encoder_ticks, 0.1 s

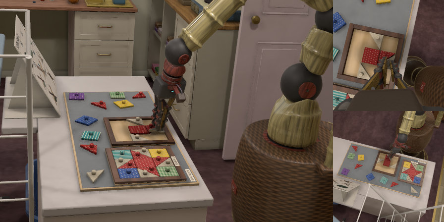R joints 2 -17 52 105 -27 36 88, 456 -86 50, 10 -27 -96, -93 -36 0, 9. Torso joints 182. Camera 698 1558 795, -15 -91 -39, -99 12 8
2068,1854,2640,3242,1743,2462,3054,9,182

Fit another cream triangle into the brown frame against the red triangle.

2067,1854,2642,3242,1742,2460,3056,22,182
